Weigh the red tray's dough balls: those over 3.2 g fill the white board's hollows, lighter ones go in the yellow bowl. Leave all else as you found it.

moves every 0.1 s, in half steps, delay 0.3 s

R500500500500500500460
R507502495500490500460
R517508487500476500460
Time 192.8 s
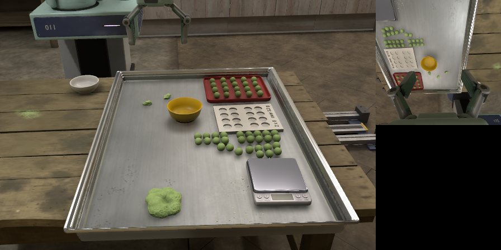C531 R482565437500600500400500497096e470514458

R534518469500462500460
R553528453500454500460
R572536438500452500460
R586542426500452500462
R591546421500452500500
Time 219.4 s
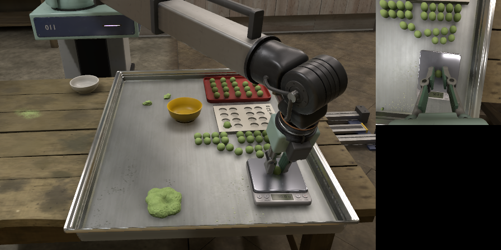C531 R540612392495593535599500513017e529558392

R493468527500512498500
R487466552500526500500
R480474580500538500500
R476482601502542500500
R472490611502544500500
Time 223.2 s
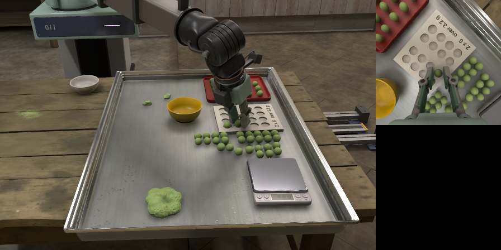C531 R528615441524593526574500433022e500560446

R499468506
R502456535
R504454570
R506466605
R506478627500502500500
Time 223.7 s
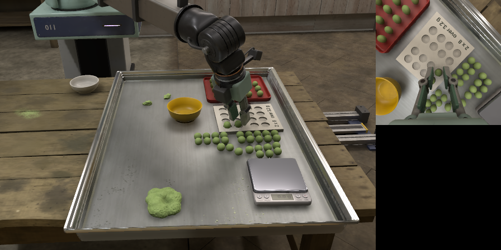C531 R528611442524593526574500433022e500557447

R508490639
R509496646
R509498646
R509500646
R507502643
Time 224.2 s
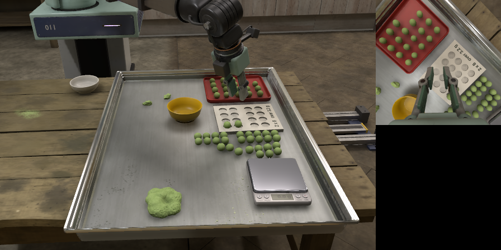C531 R530607463524593526573500432022e499553464

R506504637
R507508623
R506512605502502500500
R503518574
R502520547
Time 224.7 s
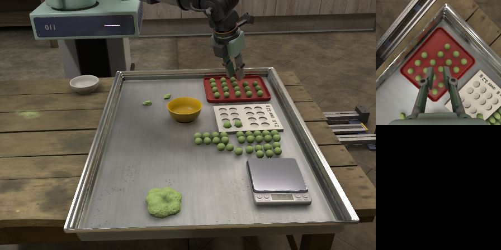C531 R532607495524594526573500432022e499553496

R500516522
hold
hold
hold
R500500500
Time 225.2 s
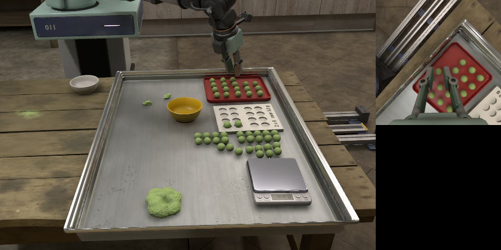C531 R532610504524593526573500431022e498555505

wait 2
R500502500500484500500
R500506500500472500500
R500512500500472500500
R500518500
R500522500
R500522500
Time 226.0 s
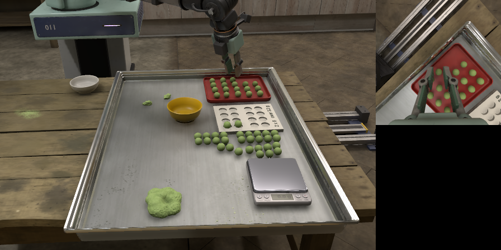C531 R532611505522593529580500439022e500556503

R500516500
R500512500
hold
R500504500
R500502500
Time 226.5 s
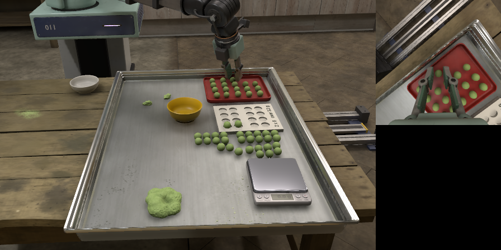C531 R532615505521593529581500442022e501559503

R500502500500500500493
hold
hold
hold
hold
hold
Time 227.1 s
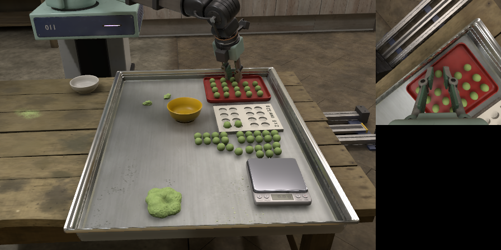C531 R532616505521593529581500442018e501560503

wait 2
R500482500
R501466494498498500500
R502450466498492500500
R504446432500484500500
R509456394500478500500
R511474370500474500500
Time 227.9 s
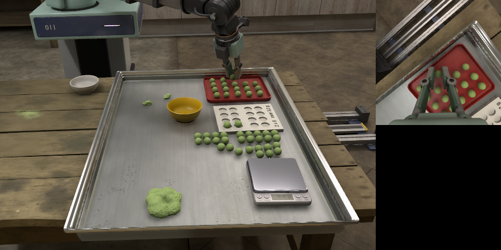C531 R532611503520593529582500443017e501556502

R511488356500472500500
R510496351500472500500
R510498351500472500500
R512500352500474500500
R512500350500474500500
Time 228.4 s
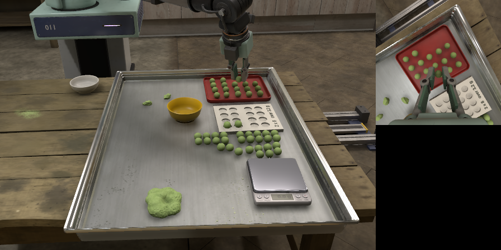C531 R534606479515593532591500458017e507552478

R512500350500474500500
R510500350500472500500
R510500351500474500500
R510500351498474500500
R510500350498474500500
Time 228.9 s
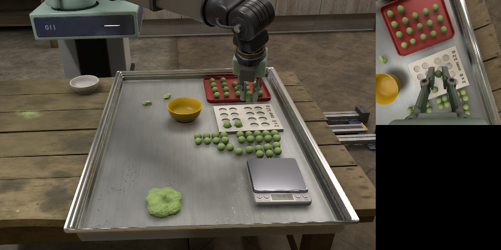C531 R536605452510593535596500474017e513552454

R512500352498472500500
R512500350500472500500
R512502352500474500500
R511504356500474500500
R509510372500474502500
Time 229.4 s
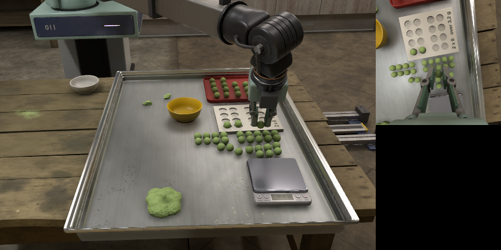C531 R538605421503593536600499492017e520552424

R507518394500474500500
R505526428498482500500
R501530458498490500500
R501526482
R501518494500498500505
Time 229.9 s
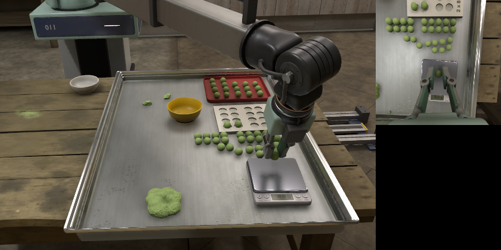C531 R540607395496593536599500511017e527553397

R500508498500500500500
hold
hold
hold
hold
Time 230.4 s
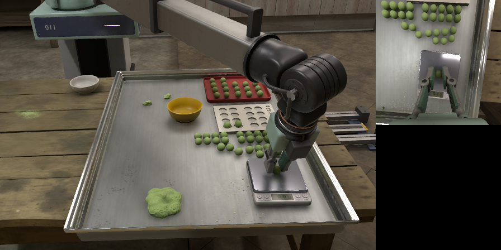C531 R540611392495593536599500514022e529557392

R500502500
hold
hold
hold
hold
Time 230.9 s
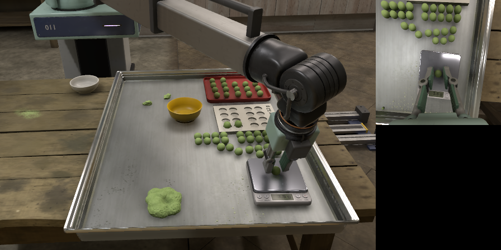C531 R540611392495593536599500513022e529557392

hold
hold
R500500500500500500493
hold
hold
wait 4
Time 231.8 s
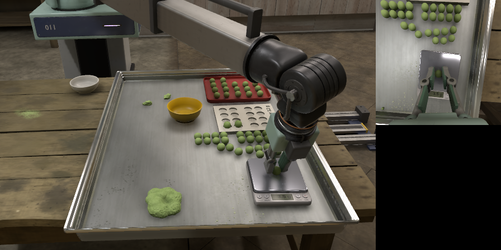C531 R540612392496593536599500513017e529557392

R500490502
R501480506500502502500
R499470528500514502500
R499470553500526502500
R496476582500538500500
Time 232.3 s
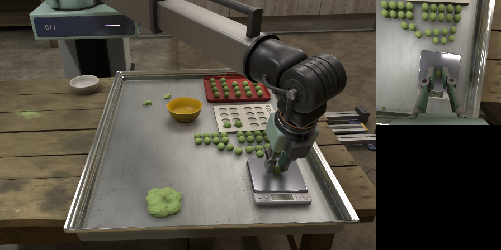C531 R540610392495593536599500513016e529556392

R496484603500542500500
R494492615500544500500
R495496619500544500500
R493500619500544500500
R495500619500544498500
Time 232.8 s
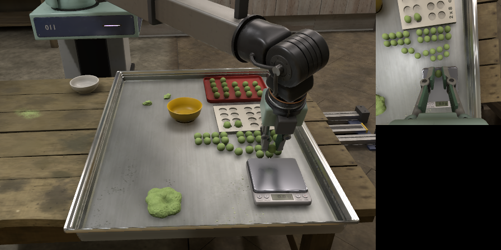C531 R540606405502593535600501493016e525553403

R494502613500544498500
R496504605500544498500
R496510589500544500500
R497514573500544500500
R497516550500544500500
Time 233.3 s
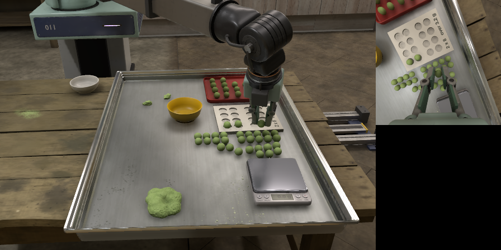C531 R539606429513594533593500463016e517552427

R497516530502542500500
R500512514502532500500
hold
R500502502
hold
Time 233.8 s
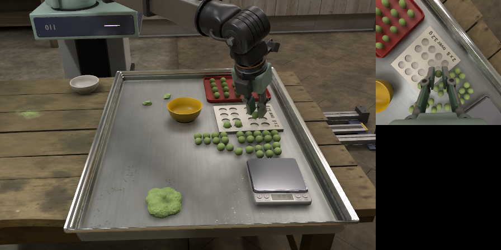C531 R538609441522594528578500437016e510554444

hold
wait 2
R500510500
R500520500498500500500
R500528500
R500528500
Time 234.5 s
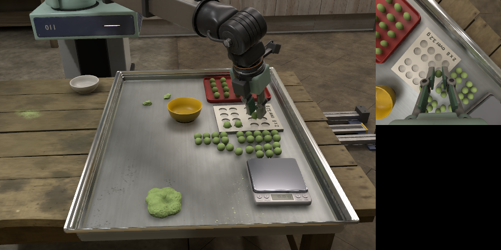C531 R538609441524593527574501433016e509555445

R500524500
R500518500
hold
R500506500500500500506
R500502500
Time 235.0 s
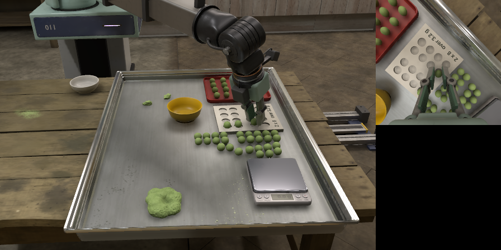C531 R538615441524594526574500433016e509560446

hold
hold
hold
hold
R500484500
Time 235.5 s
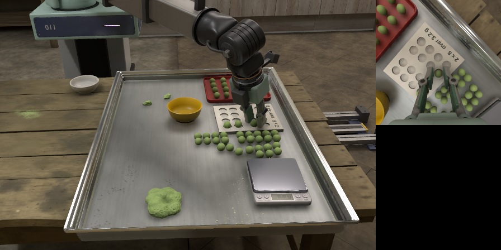C531 R538615441524594526574500433022e509560446

R499470506
R492456533
R486454569502502498500
R478464604
R474478625
R470490637500500500500
R469496641
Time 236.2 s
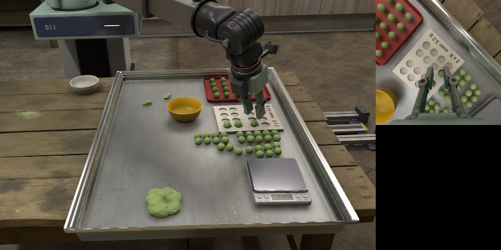C531 R537609447524593526574500432022e506554454

R469498643
R467500642
R469502641
R470504635
R472508621
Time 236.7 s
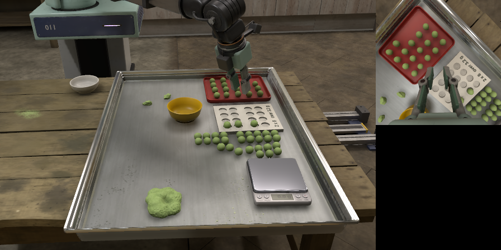C531 R532607472524593526574500432022e500553475

R476514601
R483518572500502500500
R490520545
R496516524
hold
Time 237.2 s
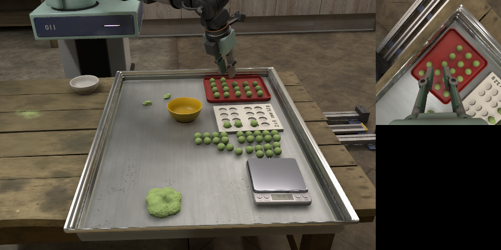C531 R526608500524593526574500432022e492554502

hold
hold
hold
hold
hold
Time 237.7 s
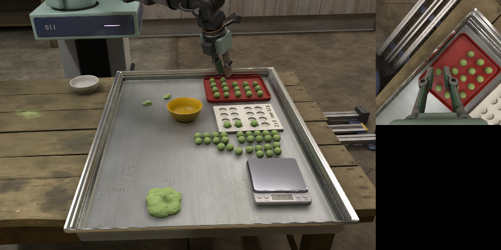C531 R525611504525593526573500432022e491556505

R498508500
R498516500
R500524500
R500524500
R500520500
R500514500
hold
R500504500
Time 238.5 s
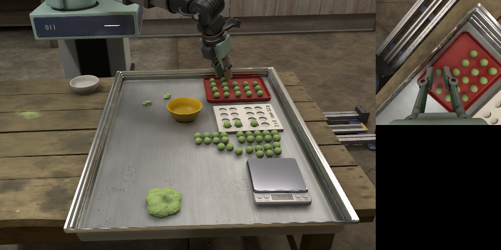C531 R525614504525593526573500432022e491558505

hold
R500500500500500500493
R500500500
hold
hold
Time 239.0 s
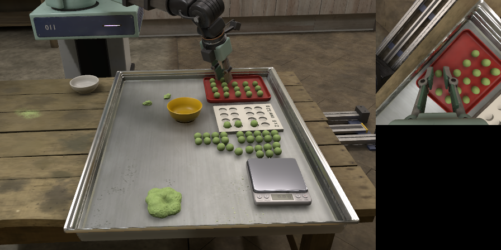C531 R525616504525593526573500432022e491560505

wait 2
R500484500
R501466494502498500500
R504450466502490500500
R510446431502480500500
R517458393500472500500
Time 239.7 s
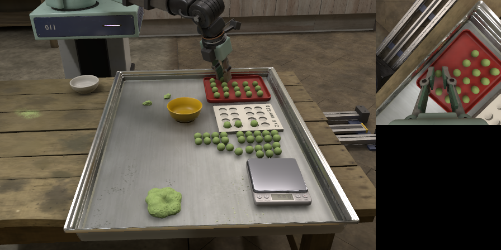C531 R525614504525593526573500432017e491558505

R521474372500470500500
R521488358500468500500
R520496353500468500500
R520500351500468500500
R520500351500468500500
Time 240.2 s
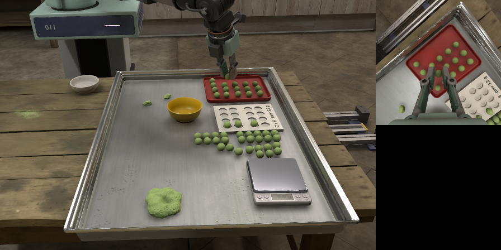C531 R528606484520593530584500445017e498552484

R520500351500468500500
R522500352500468500500
R522502352498470500500
R522502352498470500500
R520502351500470500500
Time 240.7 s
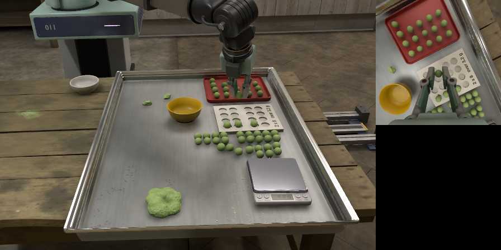C531 R532606454513593534594500465017e508552454

R522500352500468500500
R520500351500468500500
R522500352500468500500
R520502353498468500500
R520504355498468500500
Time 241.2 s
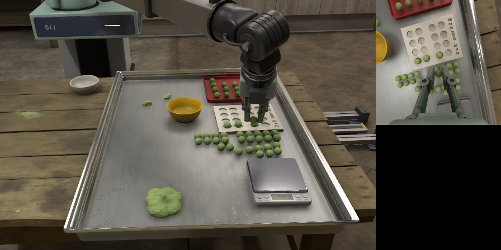C531 R535606427506593536599500484017e516552430

R519512371498468500500
R517520393500470500500
R511528429
R505530460500488500500
R501524484
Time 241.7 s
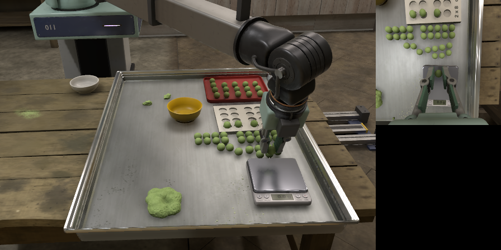C531 R540607397497593536600500509017e527554397

R501516494498498500505
hold
hold
hold
hold
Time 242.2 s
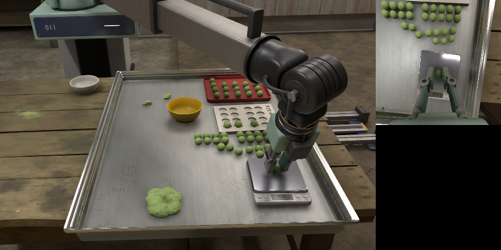C531 R540612392495593536599500514022e529558392

R500500500
hold
hold
hold
hold
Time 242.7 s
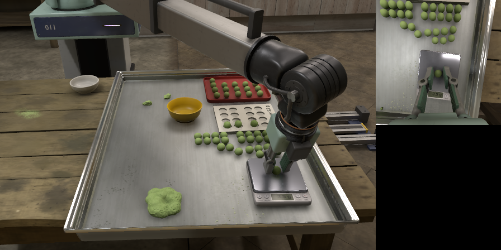C531 R540612392495593535599500514022e529558392

hold
hold
hold
hold
hold
R500500500500502502493
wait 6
R500490500
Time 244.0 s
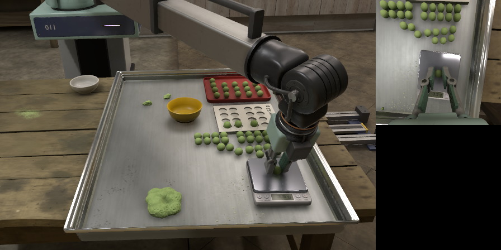C531 R540612392495593535599501513017e529558392

R499480504
R501470527500512498500
R505468554500526498500
R507474585500538500500
R508482603500544500500
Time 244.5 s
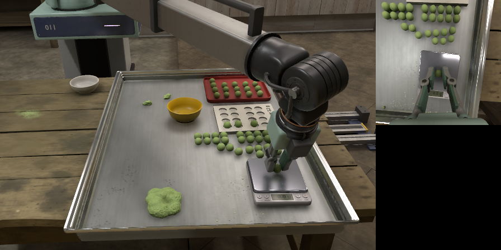C531 R540609392495593535599500512017e529555393

R508490613502544500500
R510496617502544500500
R511498620500544500500
R509500619500546500500
R508502615500546500500
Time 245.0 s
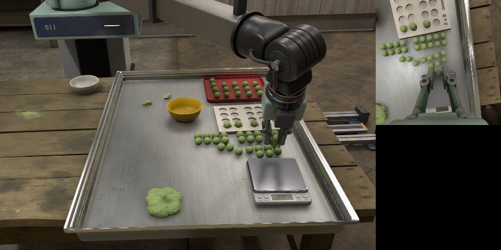C531 R542606412506593536599500484017e524552412

R509504607500544500500
R508508591500544500500
R505512574500544500500
R505516552502544498500
R503516531502542498500
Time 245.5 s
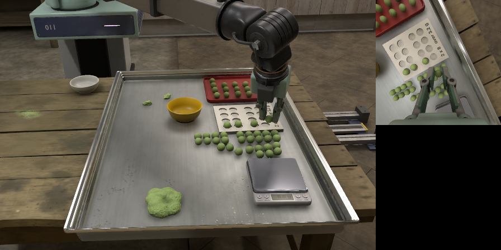C531 R544606434516594532589500454017e519553436

R502512514500532498500
R501506506500518500500
R500502502
hold
hold
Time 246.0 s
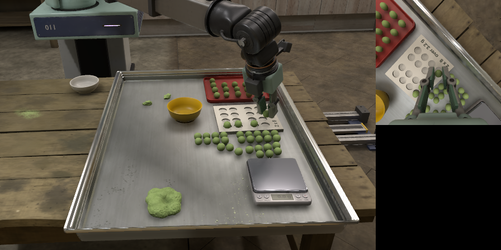C531 R545609441524593527574500433017e515555445

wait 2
R500510500
R500522498
R500530498
R500530498
R500524500
